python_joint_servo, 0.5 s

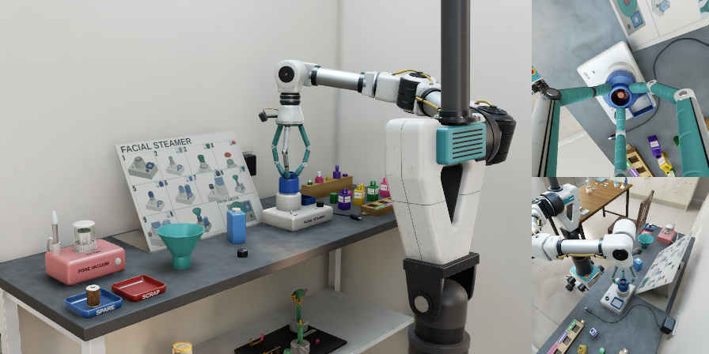R joints 106 37 -93 64 -83 97 -98, 667 -220 155, 0 0 -100, 57 -82 0, 30, tips 0 -21 199, 19 10 199, -19 12 199. Torso joints 303. Camera -630 1039 533, 73 -65 -21, -67 -74 0
arm.servo_j([1.843, 0.642, -1.631, 1.112, -1.457, 1.690, -1.709])
arm.gripper.move(0.030)
arm.move_thumb(0.000, -0.021, 0.199)
arm.move_index(0.019, 0.010, 0.199)
arm.move_middle(-0.019, 0.012, 0.199)
torso.move(0.303)

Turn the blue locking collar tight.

arm.servo_j([1.842, 0.641, -1.642, 1.113, -1.453, 1.683, -0.685])
arm.gripper.move(0.014)
arm.move_thumb(0.000, 0.002, 0.190)
arm.move_index(-0.014, -0.007, 0.185)
arm.move_middle(0.012, -0.007, 0.185)
